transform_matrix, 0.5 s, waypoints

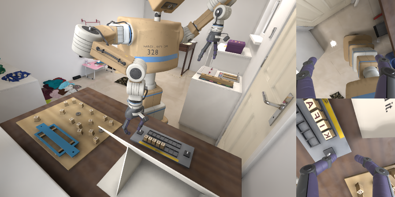R 395 -336 804, 1 0 -100, 6 -100 0, 39, tips 0 -28 146, 0 27 146. L 308 201 1090, 0 0 -100, 0 -100 0, 126, tips 0 75 146, 0 -74 147. Base. Camera 802 -574 1292, -68 50 -54, 54 84 10
right matrix: 0.998 0.062 0.013 0.395 0.062 -0.998 -0.003 -0.336 0.013 0.004 -1.000 0.804; gripper: 0.039; thumb: 0.000 -0.028 0.146; index: 0.000 0.027 0.146
left matrix: 1.000 -0.001 -0.001 0.308 -0.001 -1.000 0.000 0.201 -0.001 0.000 -1.000 1.090; gripper: 0.126; thumb: 0.000 0.075 0.146; index: 0.000 -0.074 0.147
base: 0.000 0.000 0.000

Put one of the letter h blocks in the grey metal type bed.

right matrix: 0.868 -0.496 0.002 0.239 -0.496 -0.868 0.000 -0.434 0.002 -0.001 -1.000 0.803; gripper: 0.038; thumb: 0.000 -0.027 0.146
left matrix: 1.000 -0.001 0.001 0.308 -0.001 -1.000 0.001 0.201 0.001 -0.001 -1.000 1.090
